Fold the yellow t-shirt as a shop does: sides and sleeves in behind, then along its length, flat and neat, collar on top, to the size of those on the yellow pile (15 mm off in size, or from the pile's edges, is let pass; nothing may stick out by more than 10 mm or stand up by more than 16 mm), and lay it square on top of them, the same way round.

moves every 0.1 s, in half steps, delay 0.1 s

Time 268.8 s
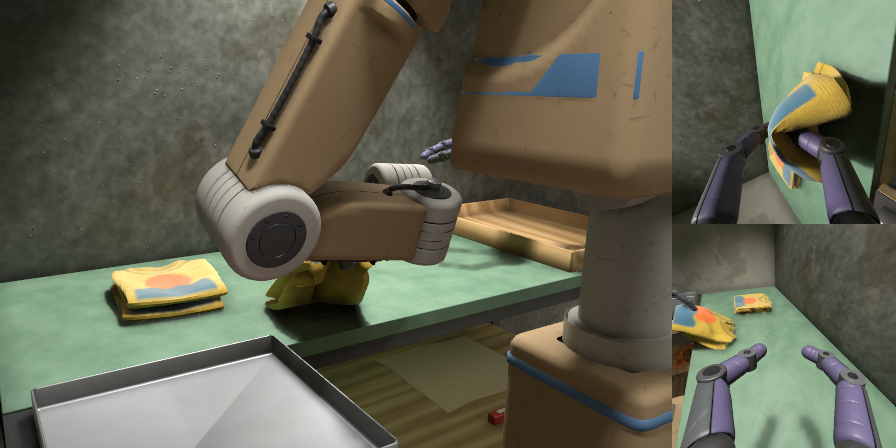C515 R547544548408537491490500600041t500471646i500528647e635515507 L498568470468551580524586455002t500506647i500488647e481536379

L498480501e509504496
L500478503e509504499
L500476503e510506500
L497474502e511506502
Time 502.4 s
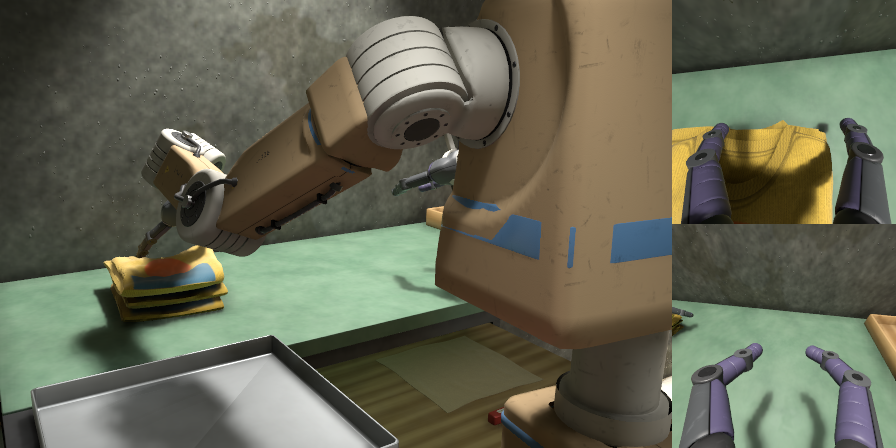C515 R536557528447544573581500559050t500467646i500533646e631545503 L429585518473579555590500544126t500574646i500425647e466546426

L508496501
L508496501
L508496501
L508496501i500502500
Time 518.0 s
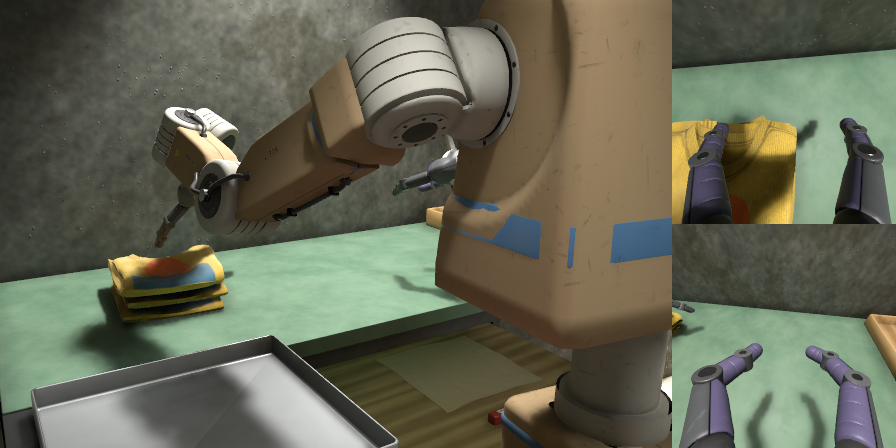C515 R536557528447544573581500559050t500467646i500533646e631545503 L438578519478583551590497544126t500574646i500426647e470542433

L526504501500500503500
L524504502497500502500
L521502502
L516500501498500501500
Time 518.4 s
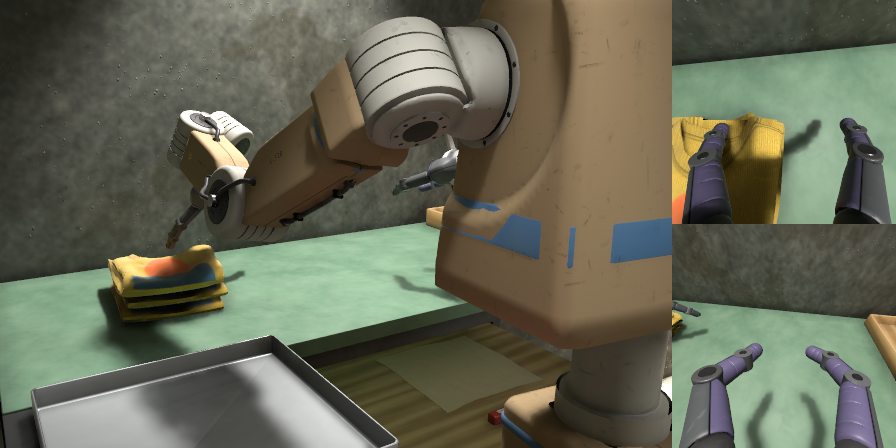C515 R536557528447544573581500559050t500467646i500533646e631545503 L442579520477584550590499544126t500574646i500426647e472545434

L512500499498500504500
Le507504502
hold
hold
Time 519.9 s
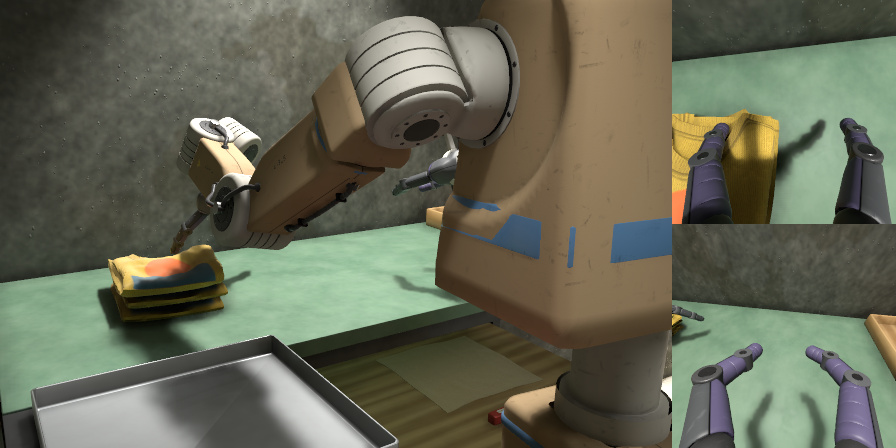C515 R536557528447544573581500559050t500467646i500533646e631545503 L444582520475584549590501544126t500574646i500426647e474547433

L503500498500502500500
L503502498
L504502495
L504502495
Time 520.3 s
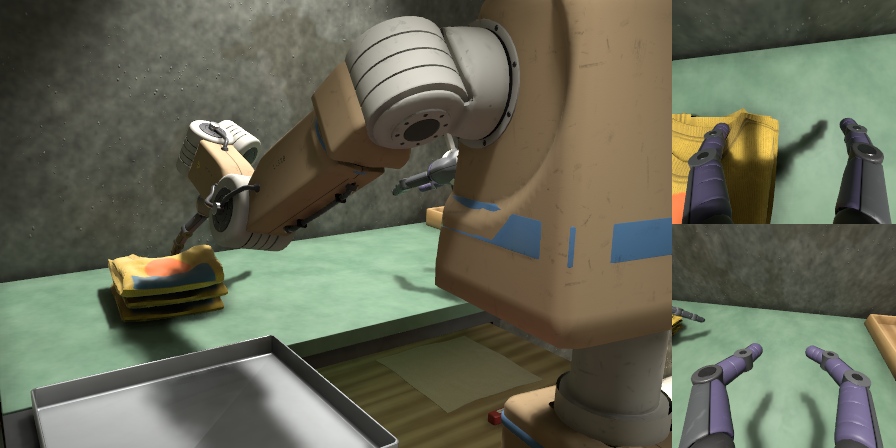C515 R536557528447544573581500559050t500467646i500533646e631545503 L444583520476584549590501544126t500574646i500426647e474547433

L503502498
L503502498
L503500498
L503500498502500499500
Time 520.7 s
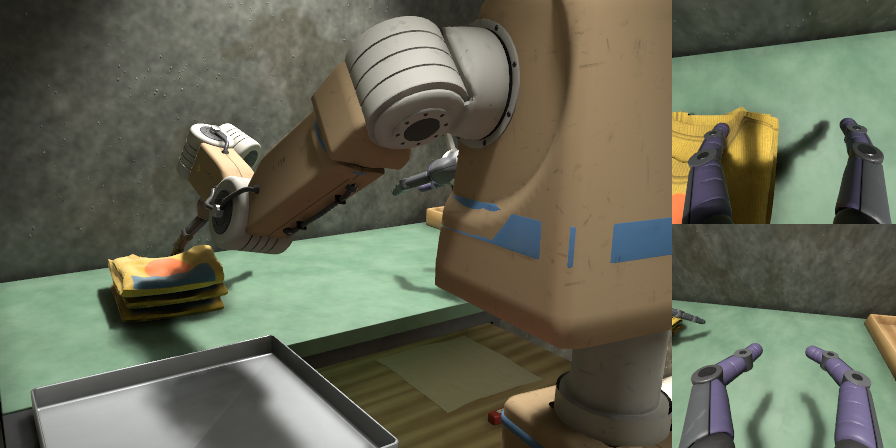C515 R536557528447544573581500559050t500467646i500533646e631545503 L444584520476584549590501544126t500574646i500426647e474548432

L503500498
L504502495
L504502495
L502504496
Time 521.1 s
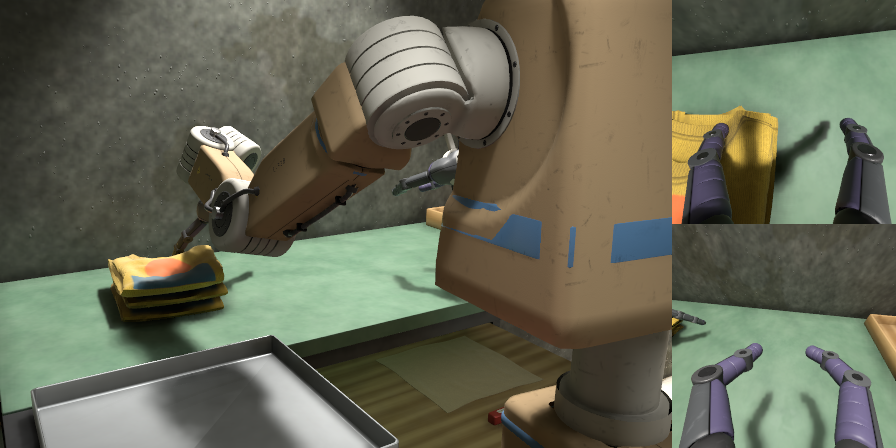C515 R536557528447544573581500559050t500467646i500533646e631545503 L444585519476584549590500543126t500574646i500425647e474549432

L502496499i500501500
hold
hold
hold
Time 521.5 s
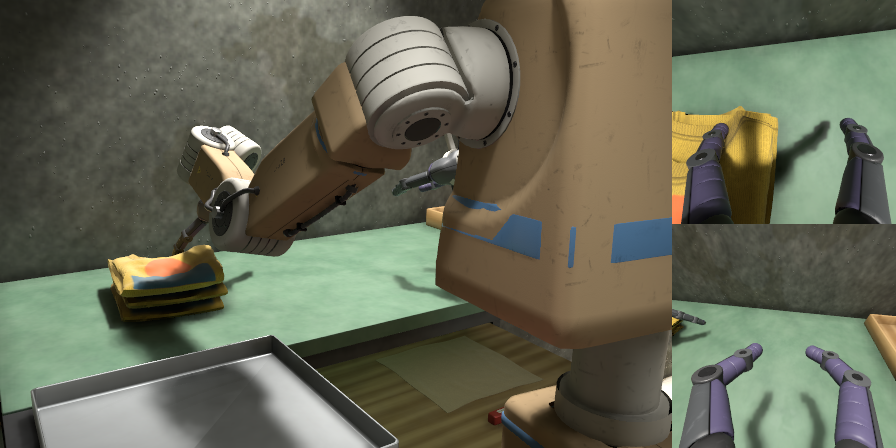C515 R536557528447544573581500559050t500467646i500533646e631545503 L444585520476584549590500543126t500574646i500425646e474548432

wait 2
L503498498
Li500502501
L502498496
L499498496
hold
L499498496
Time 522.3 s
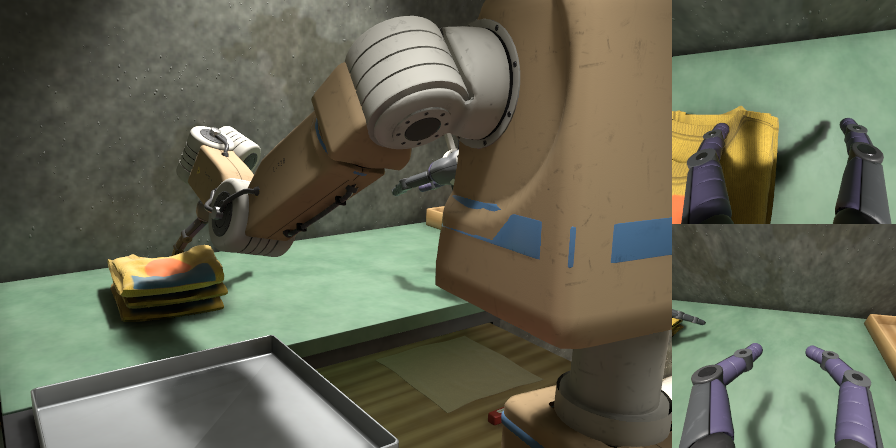C515 R536557528447544573581500559050t500467646i500533646e631545503 L444585519476584549590500543126t500574646i500426647e474549431

L499500496
L496500495
hold
L496498495
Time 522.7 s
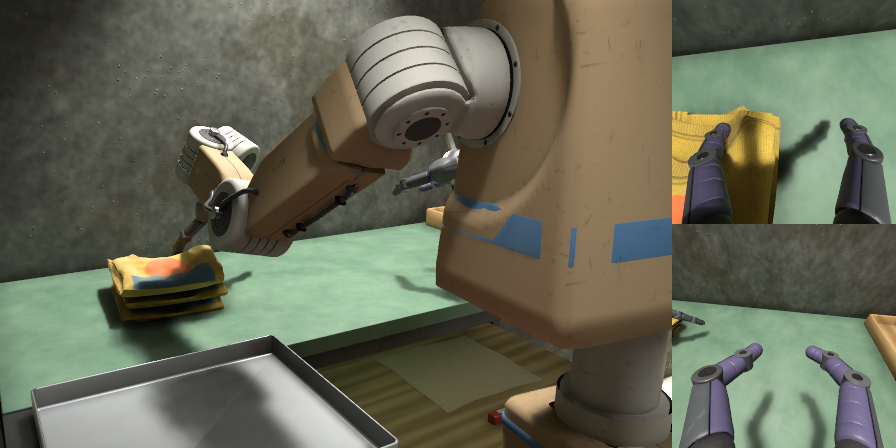C515 R536557528447544573581500559050t500467646i500533646e631545503 L444585519476584549590501543126t500574646i500428647e473549431

Li500499499
L496500495i500498499
L496500495i500497499
Li500496499
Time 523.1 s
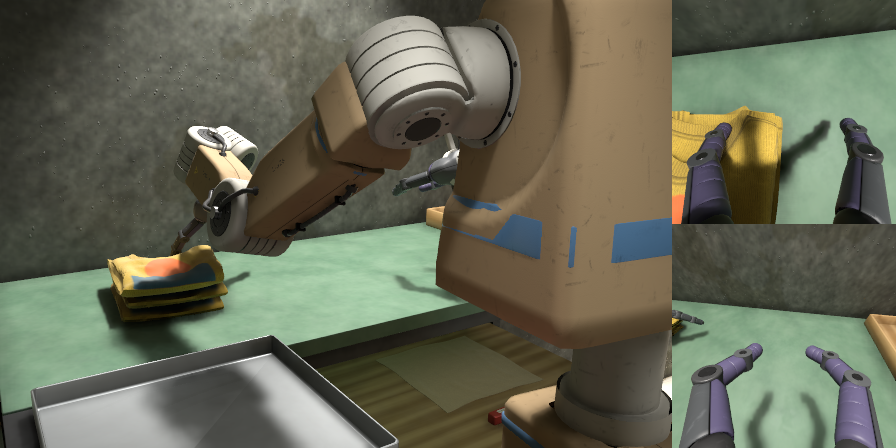C515 R536557528447544573581500559050t500467646i500533646e631545502 L443585519476584549590500543126t500574646i500429647e473548431

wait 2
L499498496i500497499
hold
Li500497499
hold
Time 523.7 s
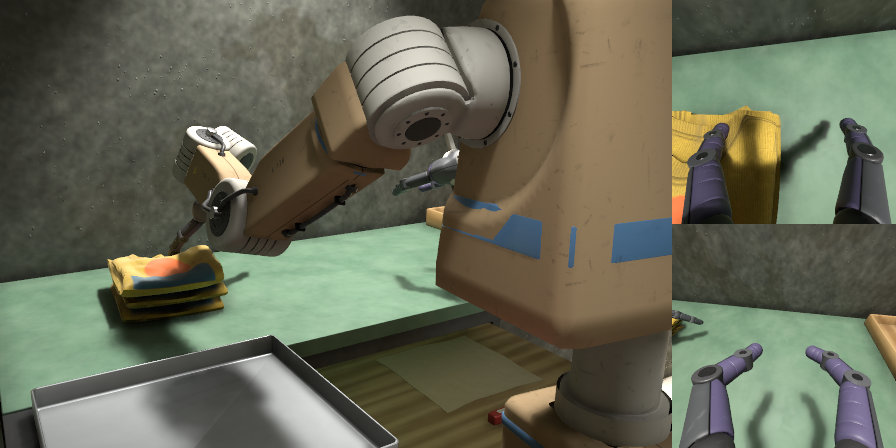C515 R536557528447544573581500559050t500467646i500533646e631545503 L443585519476584549590500543126t500574646i500426647e473548431

hold
L499498496
hold
L498498497
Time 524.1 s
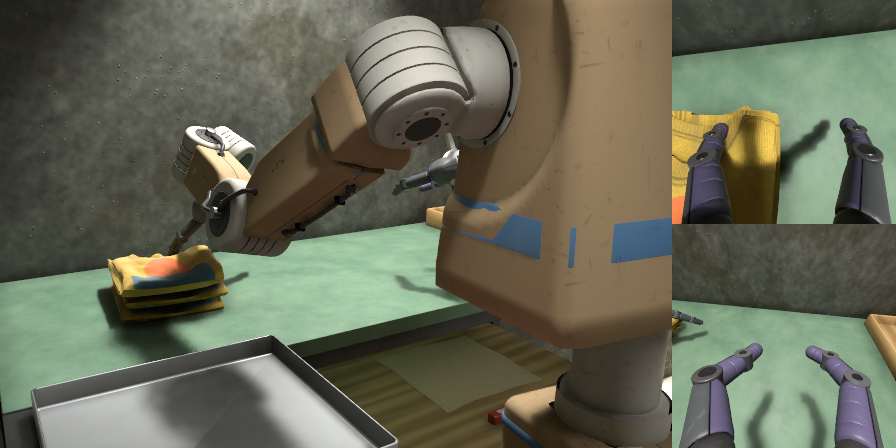C515 R536557528447544573581500559050t500467646i500533646e631545503 L442585518476584549590500543126t500574646i500425646e473548431

L498498497i500499499
L498498497
L499498496
L499498496
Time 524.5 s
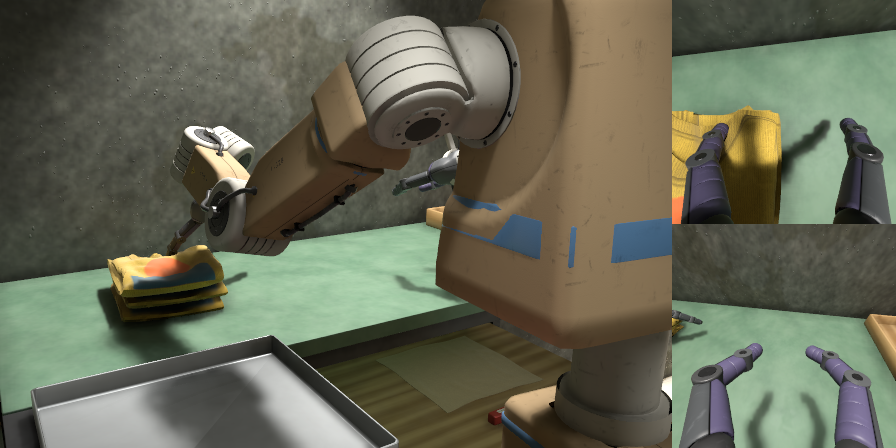C515 R536557528447544573581500559050t500467646i500533646e631545503 L442585518476584549590500544126t500574646i500426646e473548431

L499498496
L498498497i500498500
L498498497
L499498496
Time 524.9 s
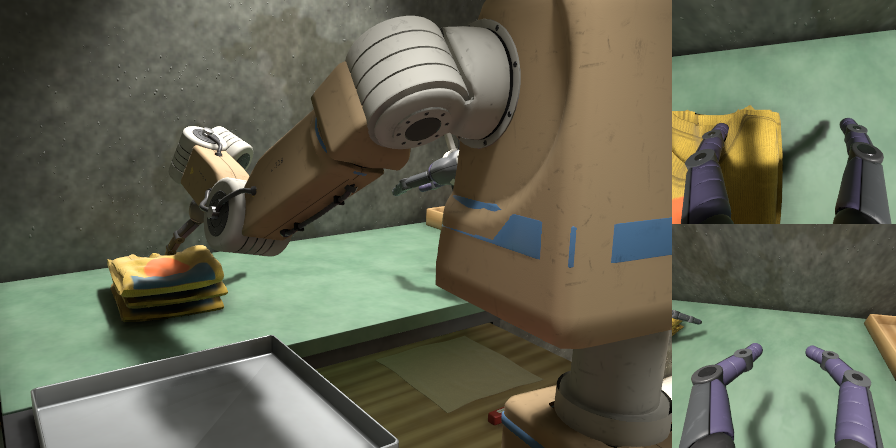C515 R536557528447544573581500559050t500467646i500533646e631545503 L441585518476584549590500544126t500574646i500426646e472548431

L499498496
hold
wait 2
L500496497
L500492497i500499499
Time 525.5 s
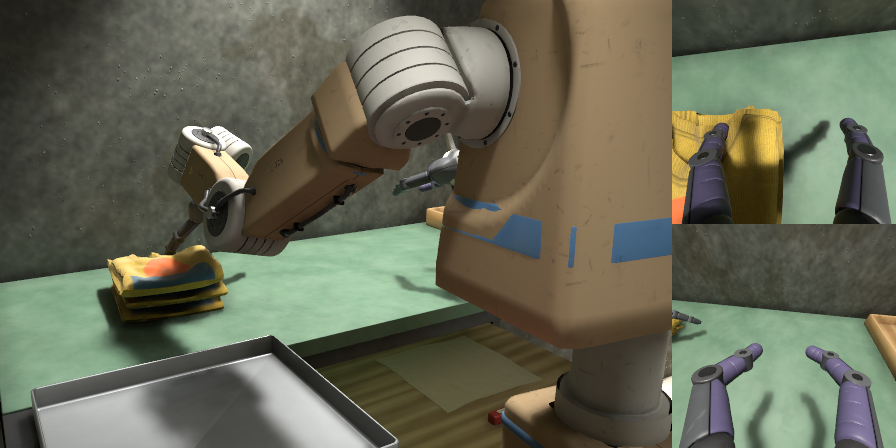C515 R536557528447544573581500559050t500467646i500533646e631545503 L441585518476584549590500543126t500574646i500426647e472548430

L502486499
L503482498
L503478498503500500500
L502476496504500502500i500501500
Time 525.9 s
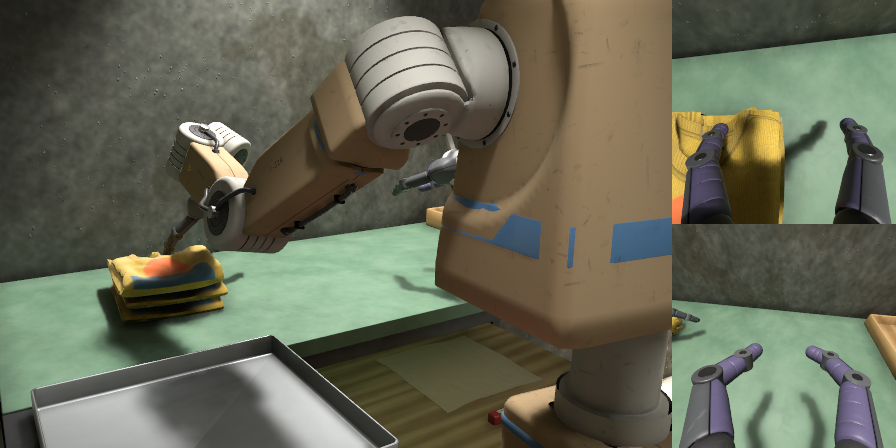C515 R536557528447544573581500559050t500467646i500533646e631545503 L441583518476584549590500544126t500574646i500425646e473548431

L502474493507500502500
L502474493507500502500
L501472492505500504500
L501470492505500504500
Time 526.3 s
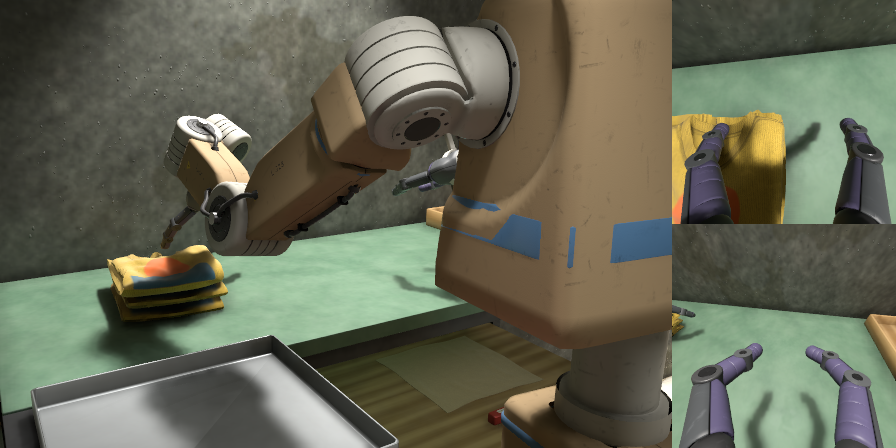C515 R536557528447544573581500559050t500467646i500533646e631545503 L440578517475581553590500544126t500574646i500426646e473549431

L501470492507500502500
L501472492507498502500e511508502
L501476492507498502500e514510502
L500478493505500504500e510508500
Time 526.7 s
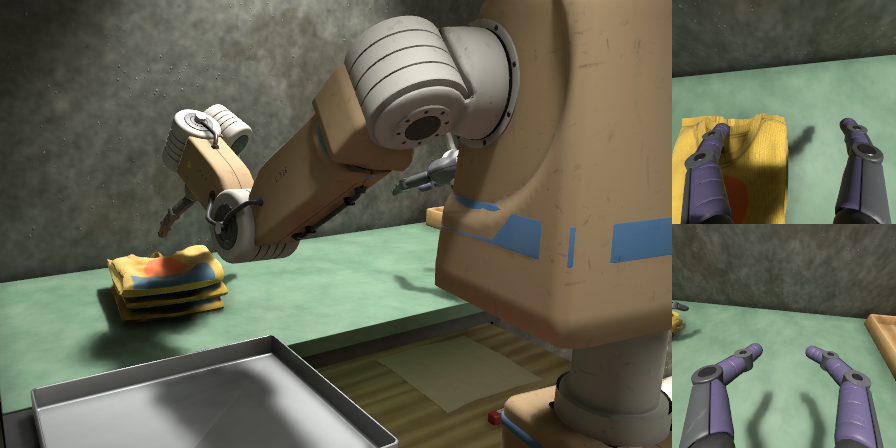C515 R536557528447544573581500559050t500467646i500533646e631545503 L440573516473578557590499544126t500574646i500426646e475550431

L501484494505500504500e508508497
L504488495505500504500e505510494
L504492495504500502500
L503494498
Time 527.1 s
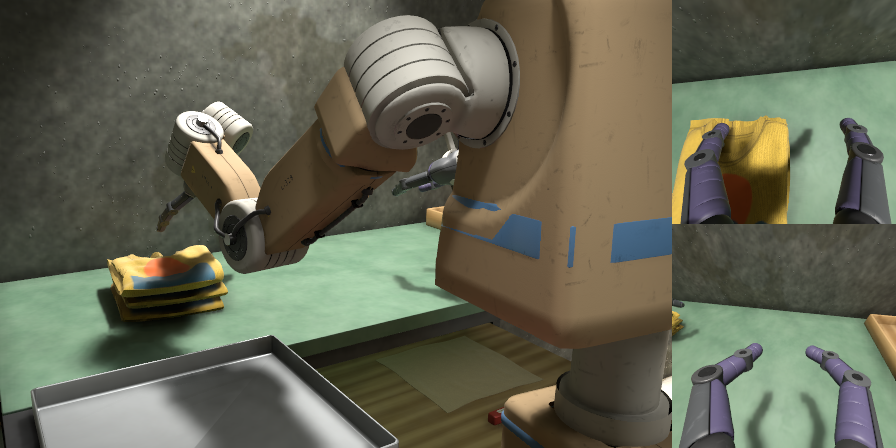C515 R536557528447544573581500559050t500467646i500533646e631545503 L440570515471575560590500544126t500574646i500426646e477553430

hold
hold
L501496494
L497496490
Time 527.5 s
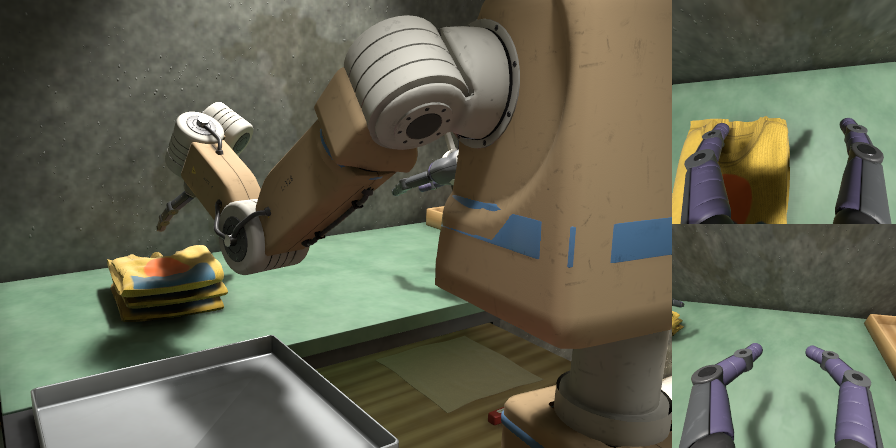C515 R536557528447544573581500559050t500467646i500533646e631545503 L440570515471575560590500544126t500574646i500426646e477553430

L494496485503500500500
L490494483504498502500
L486494478505498504500
L483496473505498504500
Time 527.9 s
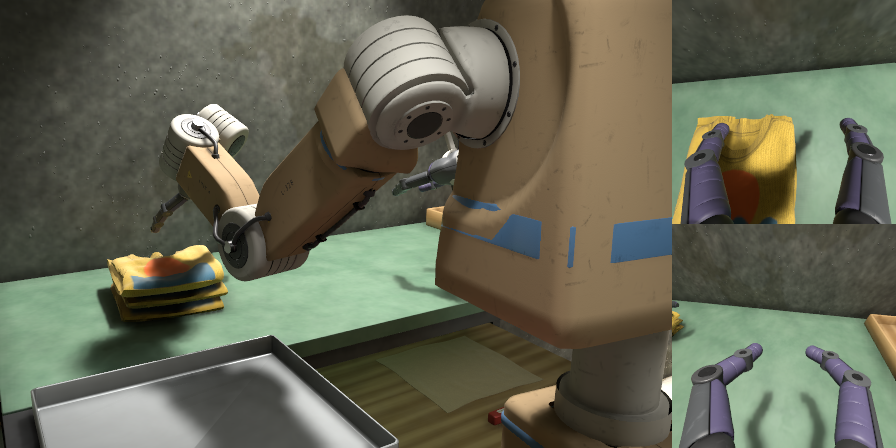C515 R536557528447544573581500559050t500467646i500533646e631545503 L437570512470573561589499545126t500574646i500426646e477555428

L482496471505498504500
L483496470505500504500
L482496469507500502500
L480496470507498502500
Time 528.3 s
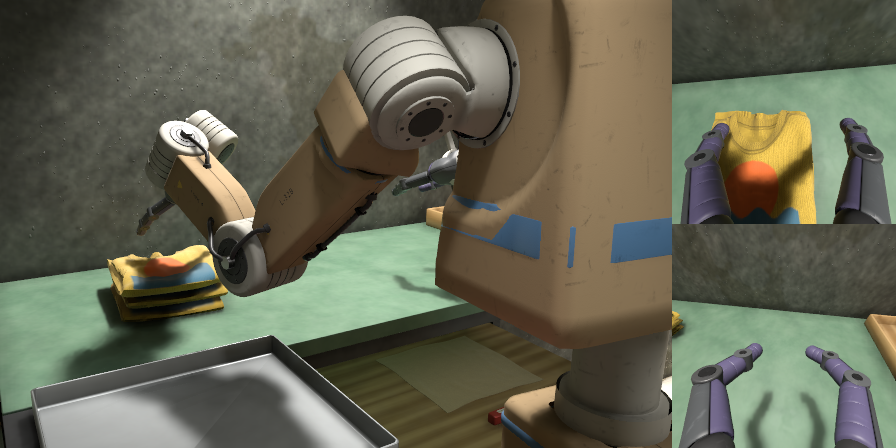C515 R536557528447544573581500559050t500467646i500533646e631545502 L433570506468570564589500545126t500574646i500426646e477558424

L480494470505498504500
L483496473505498504500
L485496476505498504500
L489496478
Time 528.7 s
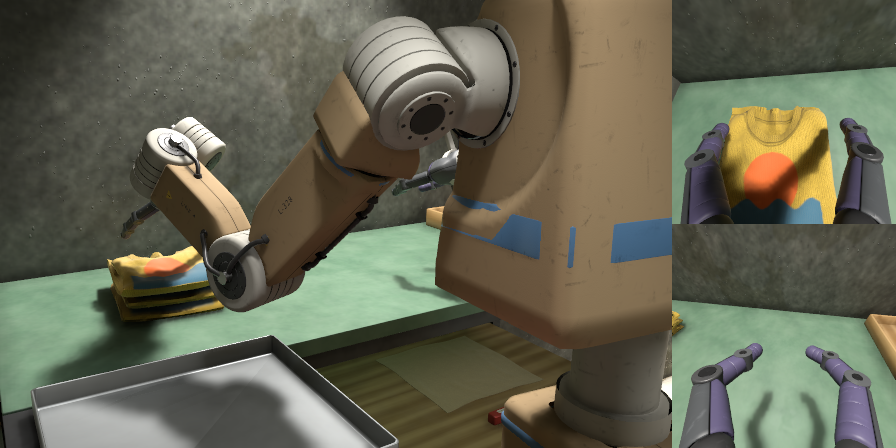C515 R536557528447544573581500559050t500467646i500533646e631545502 L428570501465566566588500547126t500574646i500426646e476560419

L493494483503500500500e489502485
L497496490503500500500
hold
hold
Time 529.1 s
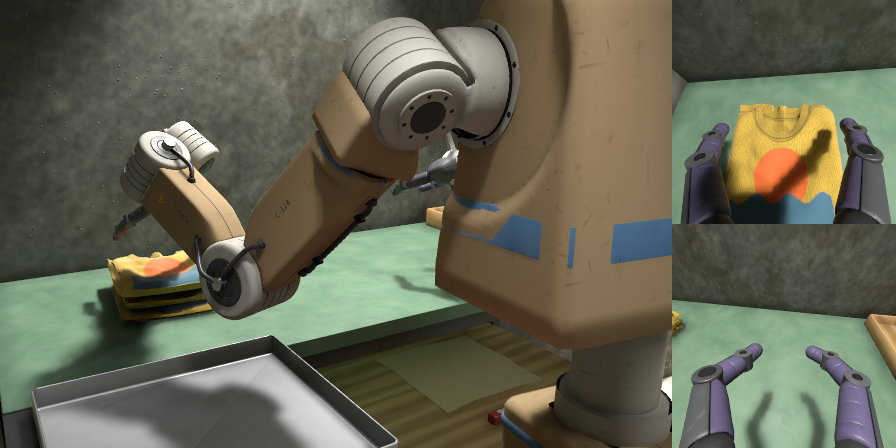C515 R536557528447544573581500559050t500467646i500533646e631545502 L426570498464564568588500547126t500574646i500426646e475561416

hold
Lt500488500i500513500
hold
L502496496t500489500i500512500
L502496496501500502500t500493500i500512500
L504498495t500494500i500512500
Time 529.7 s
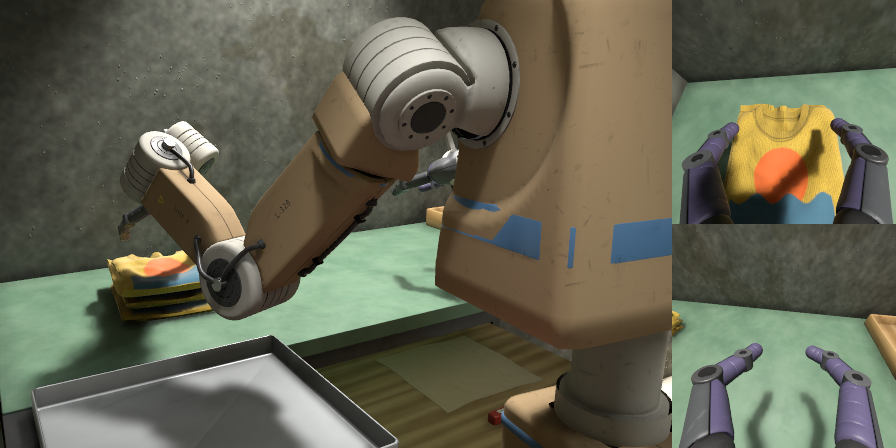C515 R536557528447544573581500559050t500467646i500533646e631545502 L426570498464564568588500547106t500562646i500439647e475561415

Lt500495500i500512500
L504498495501498502500t500494500i500512500
L502500493t500493500i500512500
L502500493503500500500t500492500i500512500
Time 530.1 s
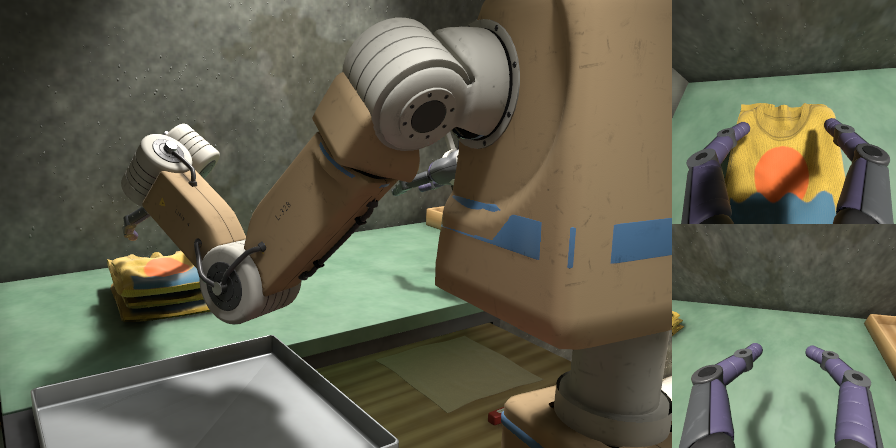C515 R536557528447544573581500559050t500467646i500533646e631545502 L426571497463564568588500547085t500555646i500453647e475563414

L502500493503500500500t500492500i500512500
L504500492t500491500i500512500
L504500492501500502500t500492500i500512500
L504500492502498503500t500492500i500512500
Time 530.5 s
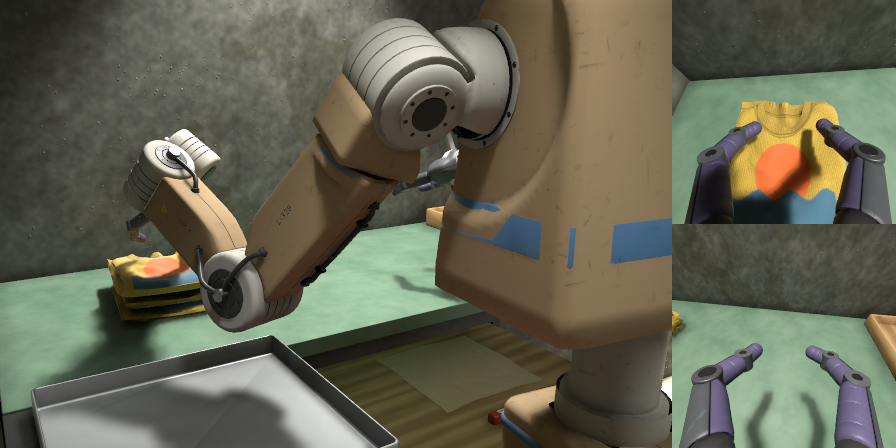C515 R536557528447544573581500559050t500467646i500533646e631545502 L426572496463563569588500548060t500545646i500468647e476564412

L504500492t500489500i500512500
L504500492503500500500t500488500i500505500
L504500492504500502500t500487500i500505500
L502500493t500487500i500504500
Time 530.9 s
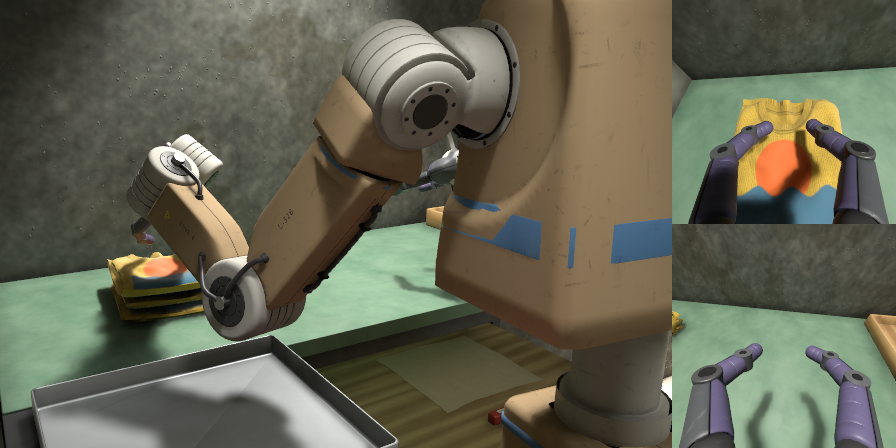C515 R536557528447544573581500559050t500467646i500533646e631545502 L427573495462561569588500548035t500532647i500480647e477566409

L502500493t500496499i500502499
L504502492503498500500t500496498i500509497
L504502492504498502500t500495500i500501500
L504500492t500495499i500505499
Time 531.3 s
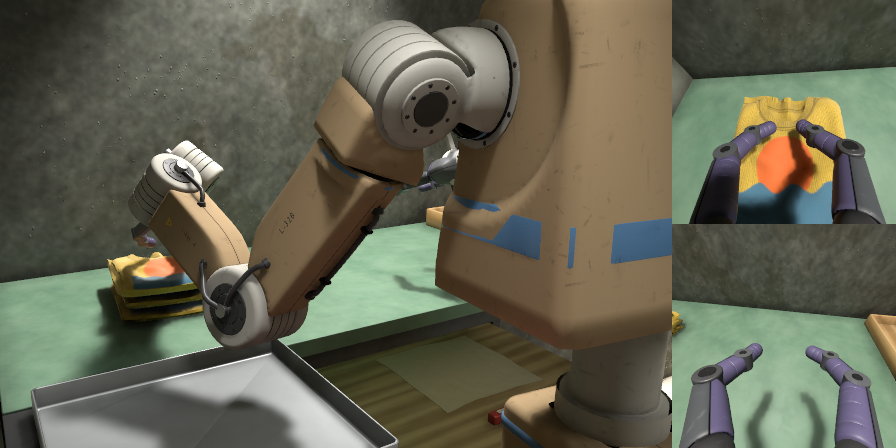C515 R536557528447544573581500559050t500467646i500533646e631545502 L427574494461560570587500549021t500522646i500485646e478567406

L502500493t500491498i500509497
L502502493503500500500t500501500i500498501
L502500493t500501501i500495502
L504498495502498503500
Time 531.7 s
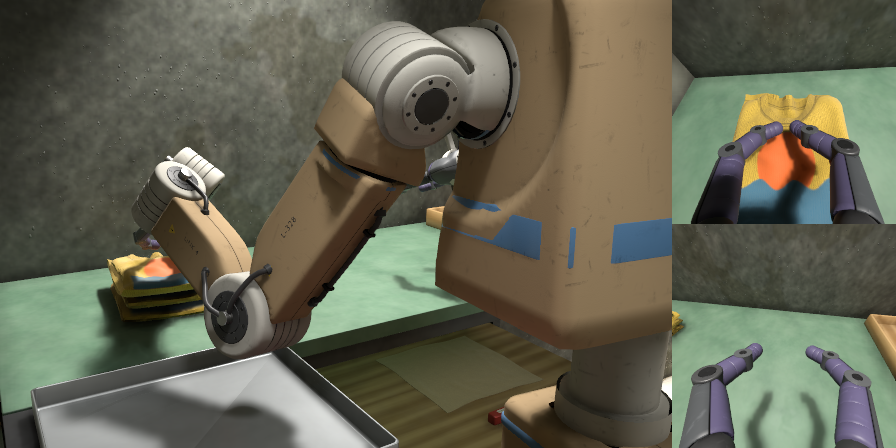C515 R536557528447544573581500559050t500467646i500533646e631545502 L427575492460558571587500549007t500514644i500491644e478569403

L504500495t500500501
L504500495
L504498495503500500500
L504498495
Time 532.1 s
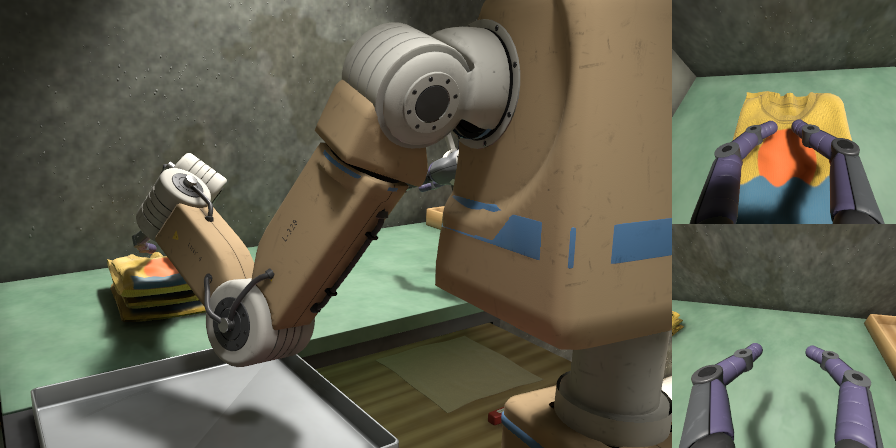C515 R536557528447544573581500559050t500467646i500533646e631545502 L427575492459557571587501550016t500517646i500485647e479570401

hold
L503496498
L503498498
L502500499
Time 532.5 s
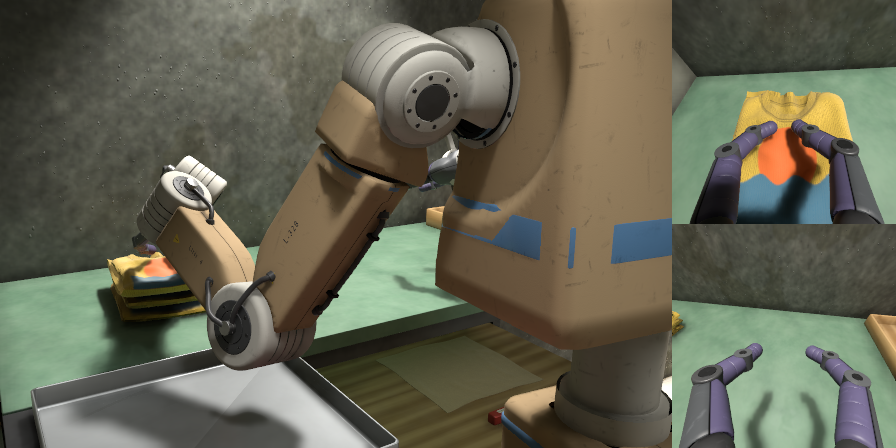C515 R536557528447544573581500559050t500467646i500533646e631545502 L427576491459556572587500550016t500517646i500485647e480570400

L502500499
L503504498
L503510498
L502512499
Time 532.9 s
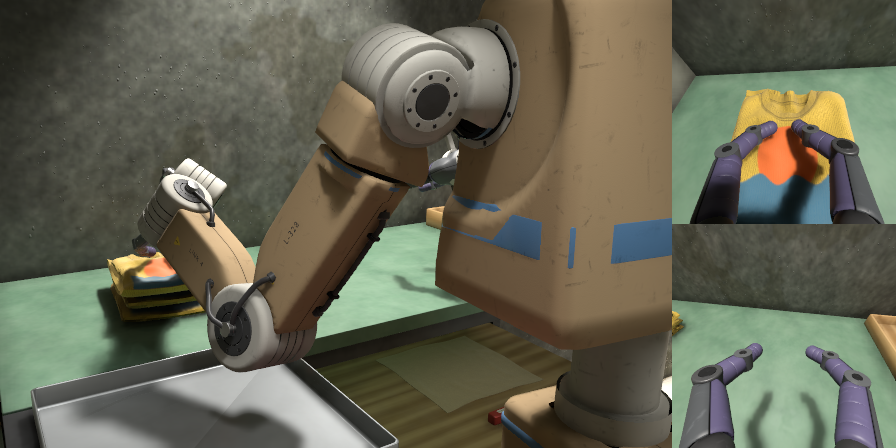C515 R536557528447544573581500559050t500467646i500533646e631545502 L427577491459556572587500550016t500517646i500485647e480570399

L502514499
L503512498
L503510498
L503506498
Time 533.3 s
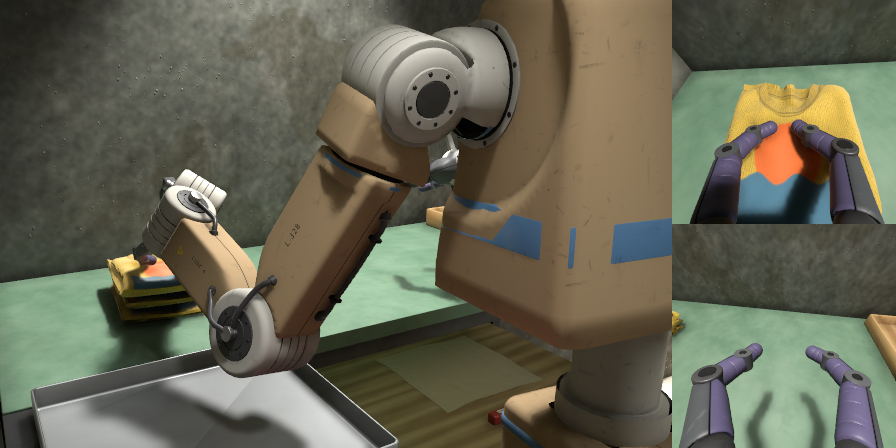C515 R536557528447544573581500559050t500467646i500533646e631545502 L427581491459556572587500550016t500517646i500485647e481571397

L502504499
hold
hold
hold
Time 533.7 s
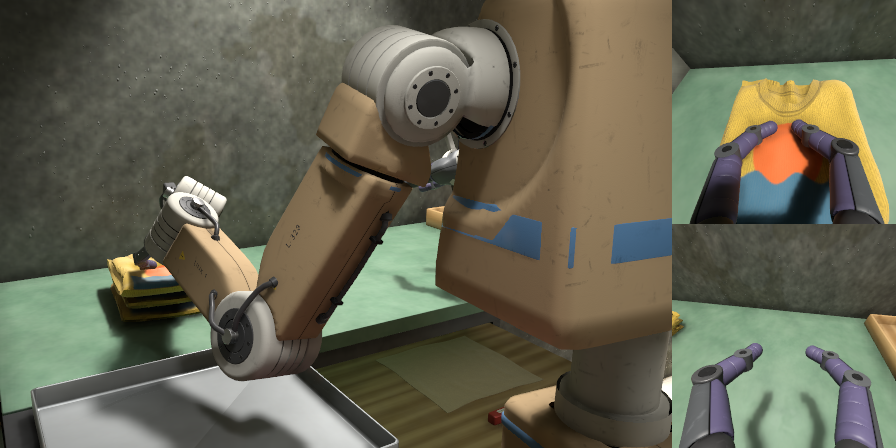C515 R536557528447544573581500559050t500467646i500533646e631545502 L427582491459556572587500550016t500517646i500485647e481571396

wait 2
L503498498
L503500498
hold
L502500499
L502502499i500499500
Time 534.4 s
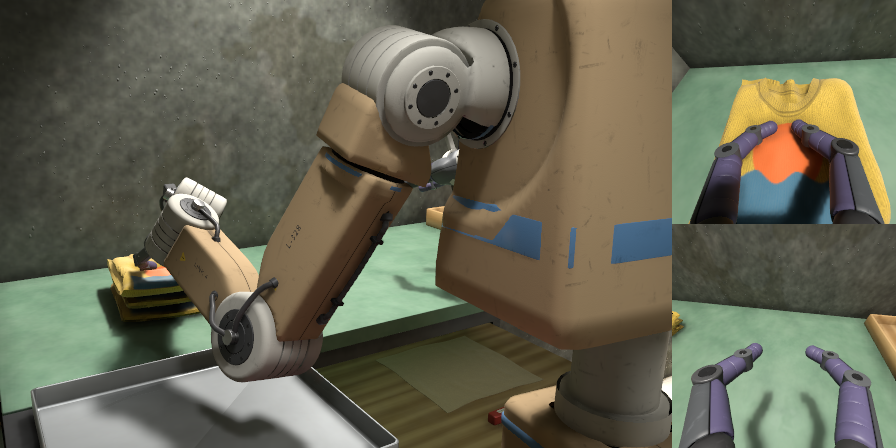C515 R536557528447544573581500559050t500467646i500533646e631545502 L427583491459556572587500550016t500517646i500485647e481572395

hold
L503500498
L503502498
hold
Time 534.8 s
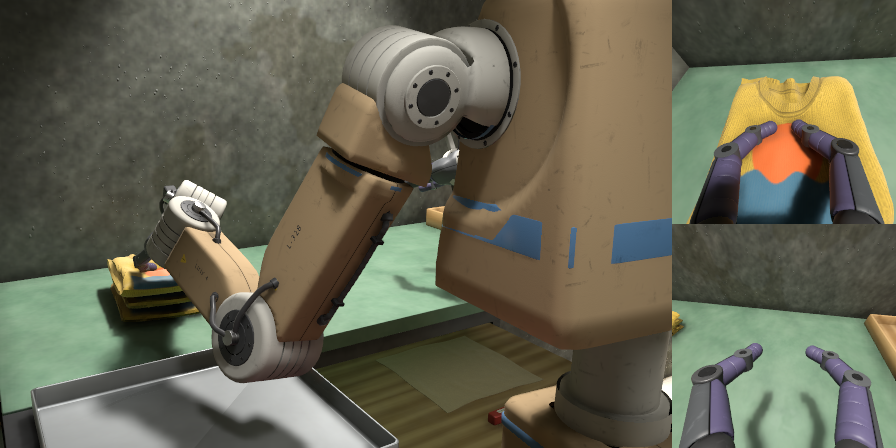C515 R536557528447544573581500559050t500467646i500533646e631545502 L427584491459556572587500550016t500517646i500484646e482572395

L502500499
L502496499i500499500
hold
hold
hold
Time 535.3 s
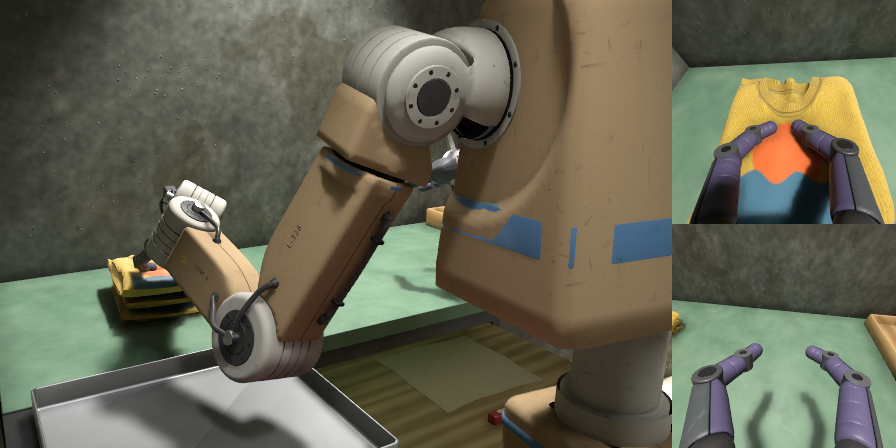C515 R536557528447544573581500559050t500467646i500533646e631545502 L427584491459556572587500550016t500517646i500484646e482572395

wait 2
L503494498i500499501
L503492498
L502492499
Lt500499499
hold
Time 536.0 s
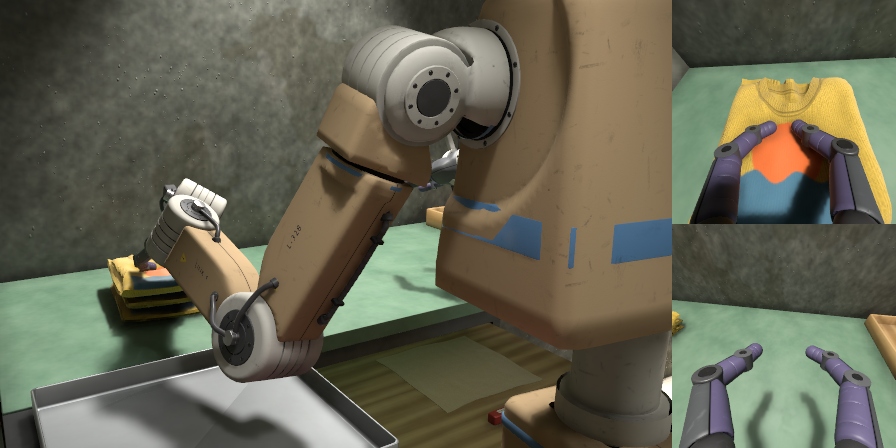C515 R536557528447544573581500559050t500467646i500533646e631545502 L427583491459556572587500550016t500517646i500484647e481572395

hold
Lt500512501i500486500
Lt500524501i500471499
Lt500529500i500461497
Lt500526499i500465496
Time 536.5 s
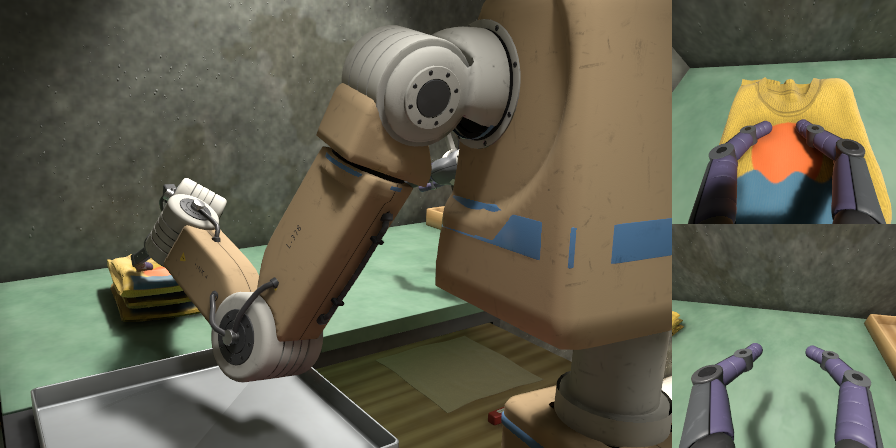C515 R536557528447544573581500559050t500467646i500533646e631545502 L427583491459556572587500550037t500527646i500473647e481572395

Lt500519498i500475495
Lt500512498
Lt500496500i500507502
Lt500485501i500523504
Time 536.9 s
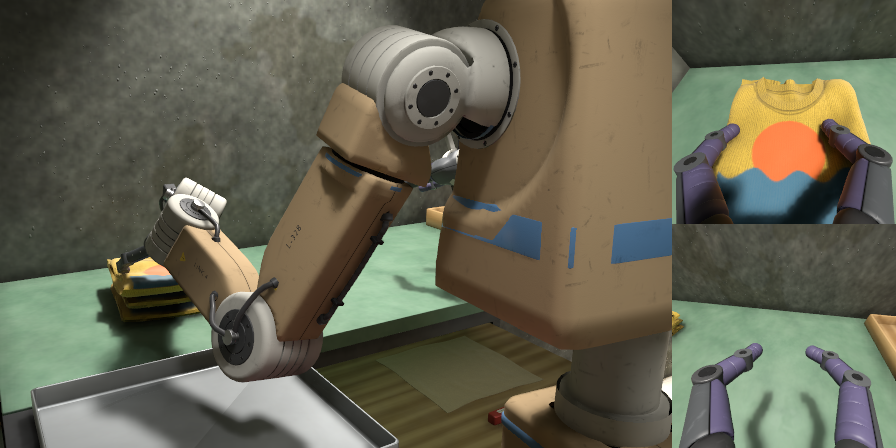C515 R536557528447544573581500559050t500467646i500533646e631545502 L427583491459556572587500550098t500554645i500439643e481572395

Lt500479500i500531502
Lt500484499i500526500
hold
Lt500496500i500506500
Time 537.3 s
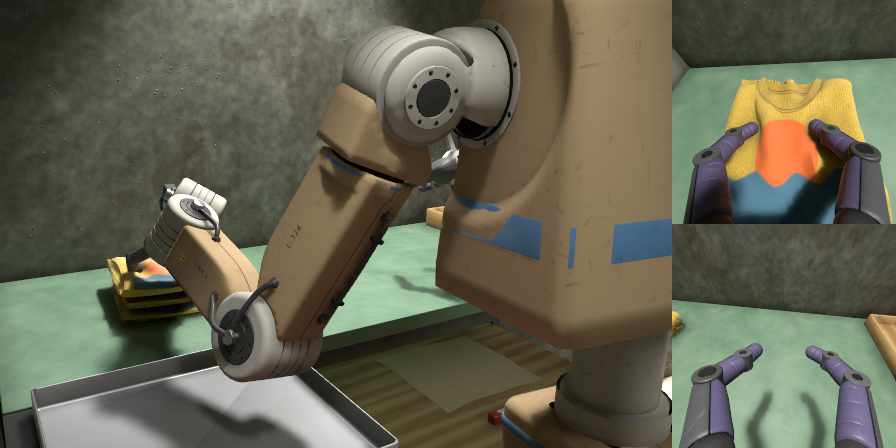C515 R536557528447544573581500559050t500467646i500533646e631545502 L427583491459556572587500550052t500535645i500466646e481572395

Lt500491500i500507499
Lt500493500i500504500
Li500502500
Lt500497500i500501500
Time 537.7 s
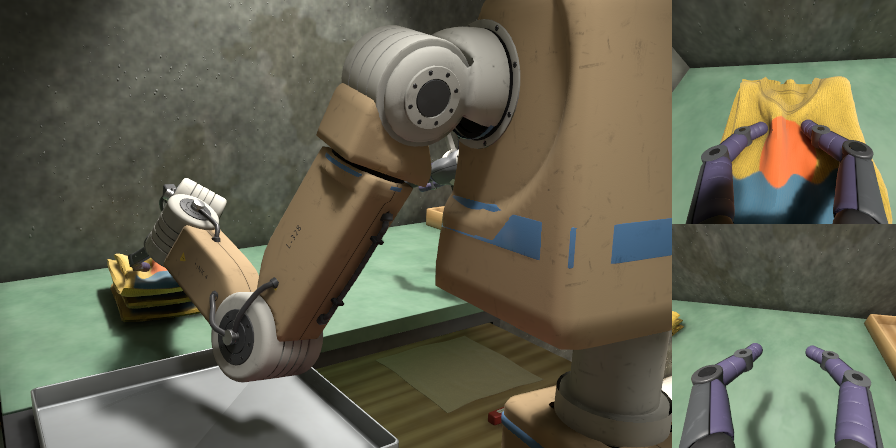C515 R536557528447544573581500559050t500467646i500533646e631545502 L427583491459556572587500550035t500526645i500474645e481572395

Lt500498501i500500501
Lt500499501i500499501
hold
Lt500499500
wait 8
Lt500501500i500499500
Lt500506500i500496500
Lt500511500i500492500
Lt500511500i500491500
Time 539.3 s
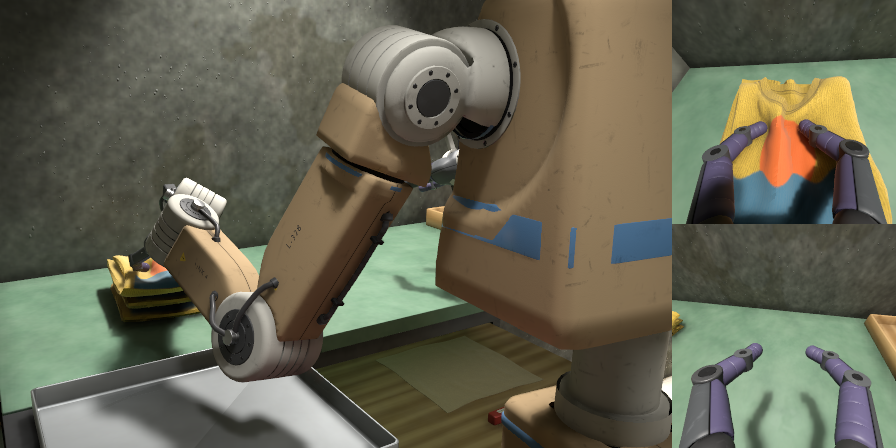C515 R536557528447544573581500559050t500467646i500533646e631545502 L427583491459556572587500550039t500527646i500472646e481572395

hold
Lt500504500
Lt500503500
hold
Lt500502501
hold
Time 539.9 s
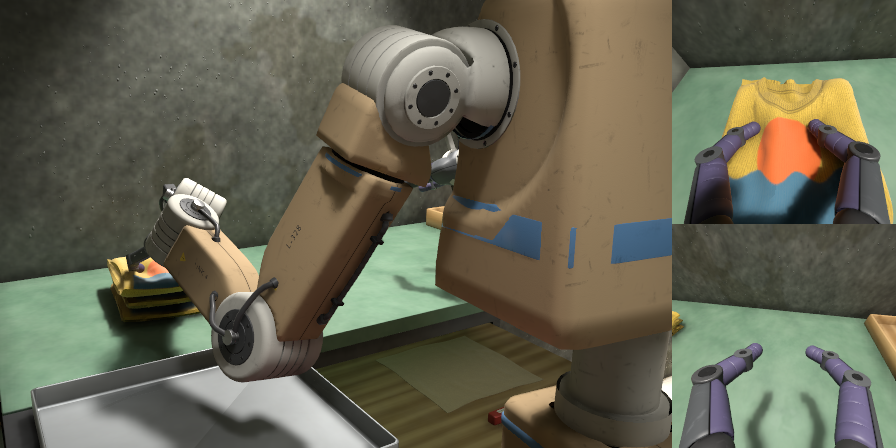C515 R536557528447544573581500559050t500467646i500533646e631545502 L427583491459556572587500550056t500537646i500464646e481572395

L502496499
hold
L500496497
Lt500499500
